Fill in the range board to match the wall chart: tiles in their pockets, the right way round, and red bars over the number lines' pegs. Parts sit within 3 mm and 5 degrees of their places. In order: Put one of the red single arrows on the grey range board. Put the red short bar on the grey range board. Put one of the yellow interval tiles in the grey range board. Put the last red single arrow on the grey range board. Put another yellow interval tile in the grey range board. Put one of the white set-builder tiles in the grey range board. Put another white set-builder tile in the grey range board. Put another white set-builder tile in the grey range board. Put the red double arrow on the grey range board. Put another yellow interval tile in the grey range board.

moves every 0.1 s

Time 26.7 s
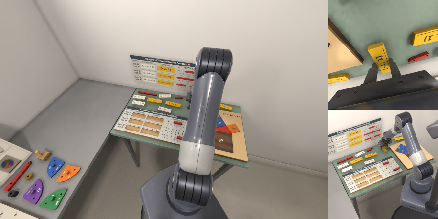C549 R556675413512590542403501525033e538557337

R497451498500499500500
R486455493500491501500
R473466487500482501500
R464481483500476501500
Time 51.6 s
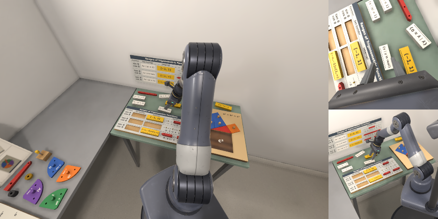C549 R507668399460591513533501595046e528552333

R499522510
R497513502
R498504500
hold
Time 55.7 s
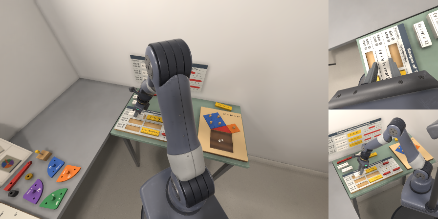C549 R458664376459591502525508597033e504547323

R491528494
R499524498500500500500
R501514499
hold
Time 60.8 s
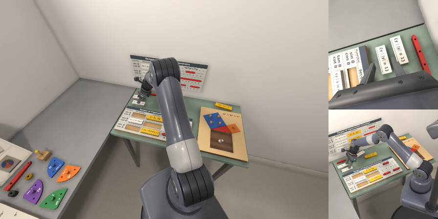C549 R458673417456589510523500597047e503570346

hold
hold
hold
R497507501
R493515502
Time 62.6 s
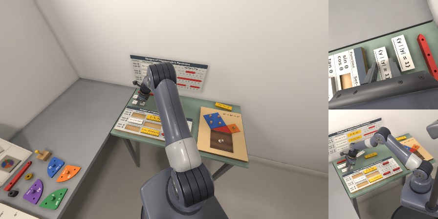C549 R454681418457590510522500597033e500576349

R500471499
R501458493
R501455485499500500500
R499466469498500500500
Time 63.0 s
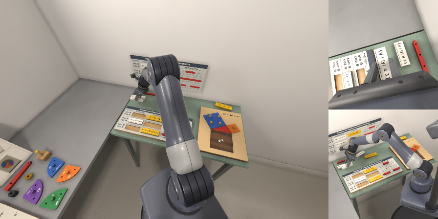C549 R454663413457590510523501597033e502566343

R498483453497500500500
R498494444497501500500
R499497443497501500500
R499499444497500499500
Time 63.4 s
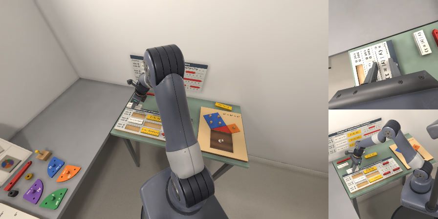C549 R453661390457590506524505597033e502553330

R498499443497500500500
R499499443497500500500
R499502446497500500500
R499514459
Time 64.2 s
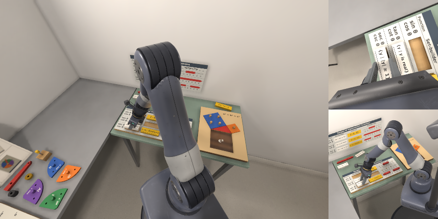C549 R452674362457590502524510597033e499548322

R501504500
hold
hold
R500501500
R500503500
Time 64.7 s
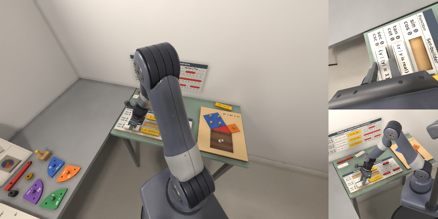C549 R452674362457590502524509597033e498549323

R500504500
hold
R500501501
R499500502501500500500
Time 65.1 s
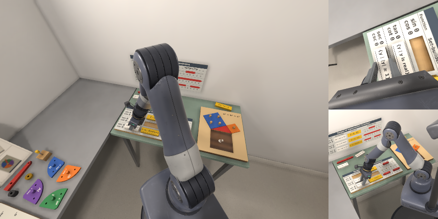C549 R452676362457590502524509597033e497550324

R500501501505500500500
R500502500509500501500
R501503499507500501500
R501504499503500500500
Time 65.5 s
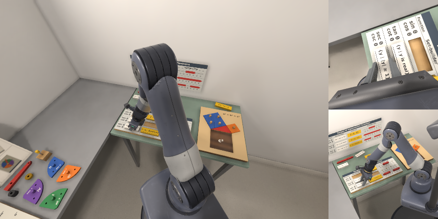C549 R451677362456589510524501597033e497550323

hold
hold
hold
R501500499500500500510
R501500499500500500508
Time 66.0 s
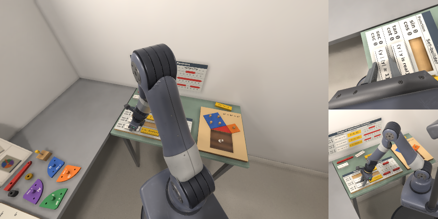C549 R452678362456589511524500597034e496550323

hold
hold
hold
hold
R501487500
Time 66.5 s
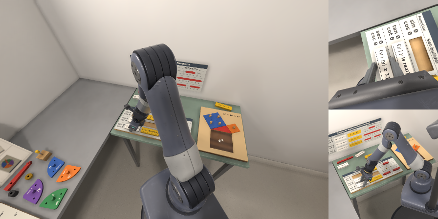C549 R452677362456589510524500597041e496550323

R501474502
R502466510
R502464521500500500506
R505475535
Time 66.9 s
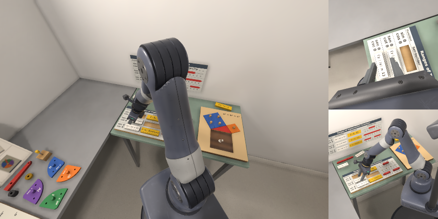C549 R452663369457589511524500597041e502544317

R507491545
R507499552500499501500
R507500552
R507500551
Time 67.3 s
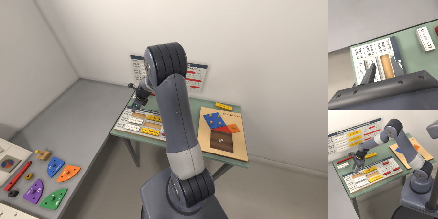C549 R455662390456589510523501597047e503550327

R507500552
R507500551500499500500
R508500551
R508500552
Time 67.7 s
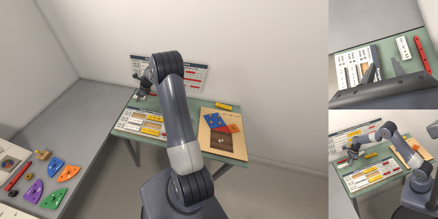C549 R459663413456590509522501598047e504561339

R506501550501499501500
R502510544
R497519536
R494523522
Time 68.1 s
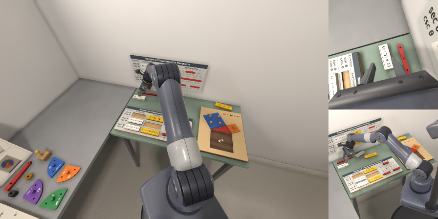C549 R459669431456589509521501598047e504577351

R494520508
R496511501
hold
R500500499
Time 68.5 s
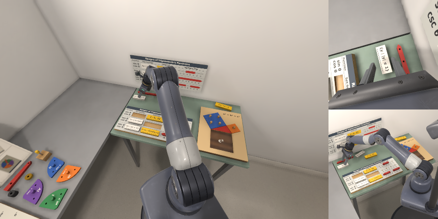C549 R457673432456589509521500598047e503582354

hold
hold
hold
R497506500
R493514502
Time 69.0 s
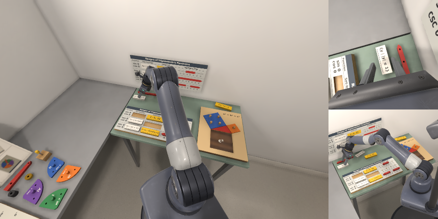C549 R457674432456589509521500598047e503583354

R492517502
R493515501501500500500
R496509500
hold
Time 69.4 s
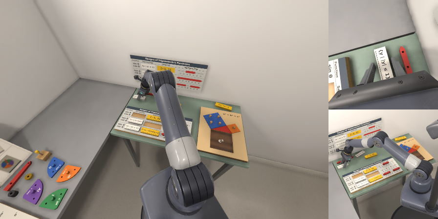C549 R454681433456589510521500598047e501588355

hold
R501499499500500500460
R501499499500500500460
R501499499500500500460
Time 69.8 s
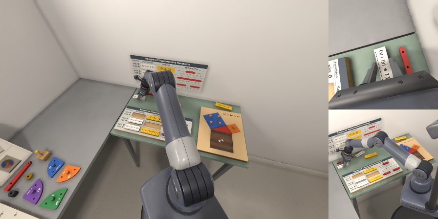C549 R454681433456589510521500598034e501588356

R500499499500500500463
hold
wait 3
R501488500
R501476499
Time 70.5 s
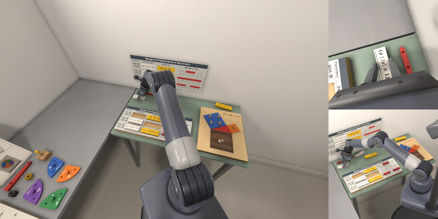C549 R454679432456589510521500598033e501587355

R501463497
R501458492
R503465477499500500500
R505478461497501500500
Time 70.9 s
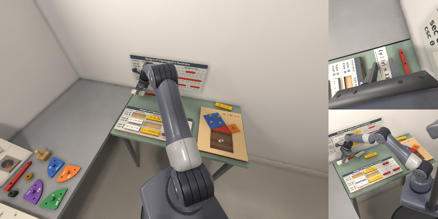C549 R454664428456589509521500598033e502575349

R506490453497501500500
R506496450497501500500
R506499449496501499500
R506499450496500499500
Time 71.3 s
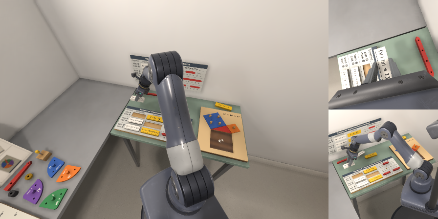C549 R457661407456590506523505597033e504560338

R506501451497500500500
R506505454497501500500
R505515466
R503525481
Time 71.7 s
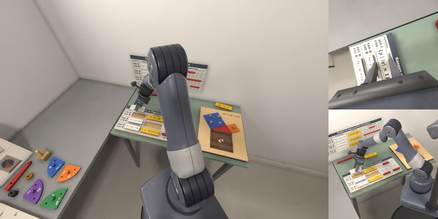C549 R459665389456590504524508597033e504553331

R502526491499500500500
R501520497
R501511499
hold
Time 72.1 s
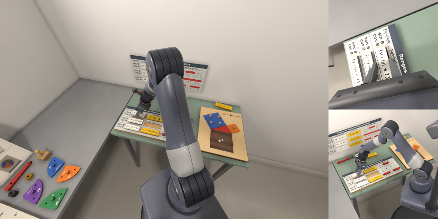C549 R459674387456590503524509597033e503556334

hold
R500502500
R500504501
R501503500
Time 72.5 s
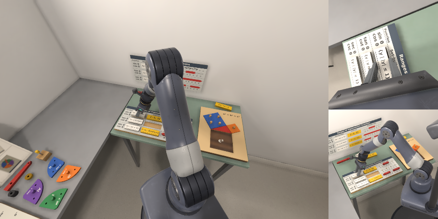C549 R459675387456590503524509597033e503557335

R501502500
R500501500
R499500501501500500500
R500501501505500500500
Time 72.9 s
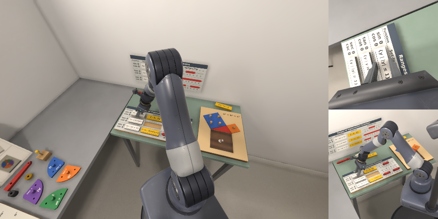C549 R459676387456590503524508597033e502558335

R501502499509500501500
R501503499507500501500
R501503499
R501503499
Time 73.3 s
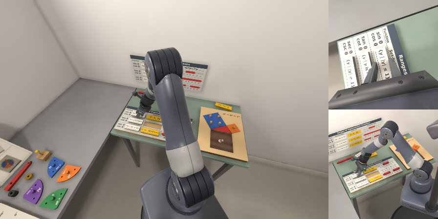C549 R459677387455589511524500597033e502557334

hold
R501500499
hold
R501500499500500500510
R501500499500500500508
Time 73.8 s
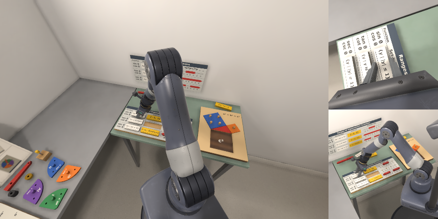C549 R459678387456589511524500597041e502557334

hold
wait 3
R500486499
R501473502
R505466514
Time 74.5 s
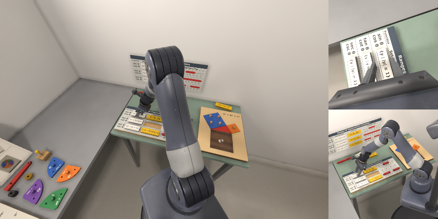C549 R459672387456589511524500597041e503554332

R509468528500499500511
R513480541
R515492549
R516500552500499500500
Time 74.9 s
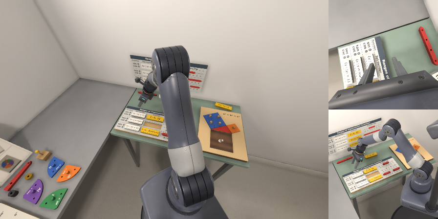C549 R464663404456589510523500597052e507556336

R516500551
R517500552500499500500
R516501551
R511507548501499500500
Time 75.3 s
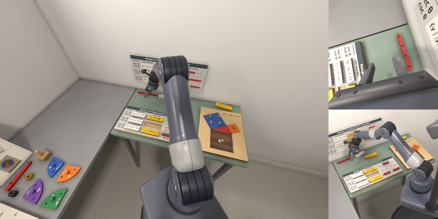C549 R470663423456589509522501598052e511570348

R507515543
R500520526
R496521511
R495513502
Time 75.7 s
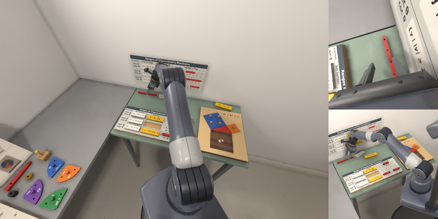C549 R472672439456589509521500598052e511586357

hold
hold
hold
R497504501
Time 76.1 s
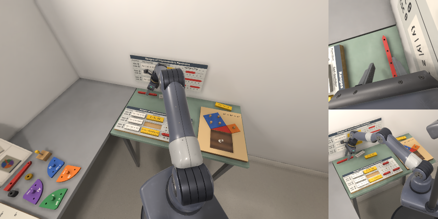C549 R471673439456589510521500598052e510586357

R495510503
R494514503
R494514503500500501500
R494512503
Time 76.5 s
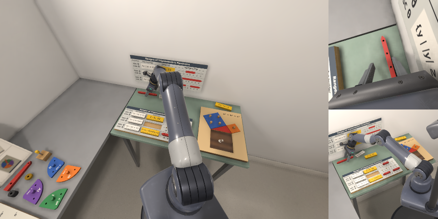C549 R469679440456589509521500598052e509592359

R496510502
R498506501
hold
hold
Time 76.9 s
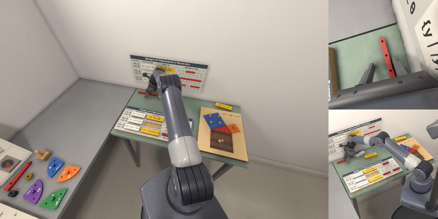C549 R467682441455589509521500598052e508595360

R500498499500500500460
R500499499500500500460
R501499499500500500460
R501499499500500500460
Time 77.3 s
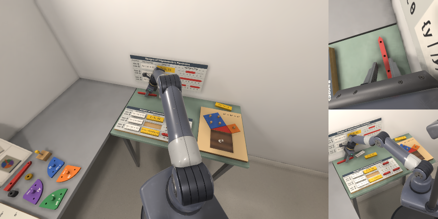C549 R467682441455589509521500598028e508595360

R501499500500500500467
R500499500
hold
hold
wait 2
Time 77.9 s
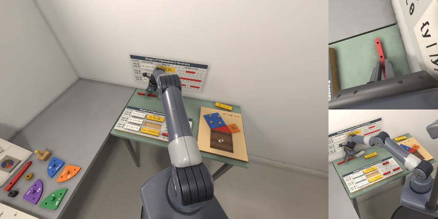C549 R467682441455589509521500598013e508595360

R499488494
R499474490
R499459489
R502454488
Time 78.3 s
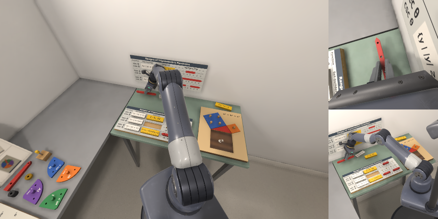C549 R467672438455589510521500598013e508586356

R515461481
R528475473
R533486464
R532495456
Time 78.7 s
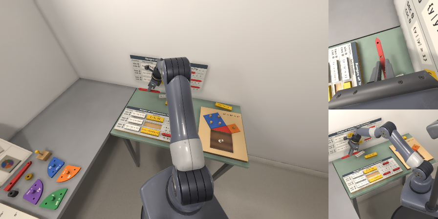C549 R476660427455589510521500598013e514568347

R530500454500501500500
R530500453
R529500453
R529500453
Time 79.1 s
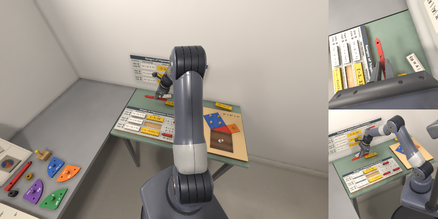C549 R489660408455589511522499598013e520555336

R530499453
R530499453
R529500455499501500500
R529500454
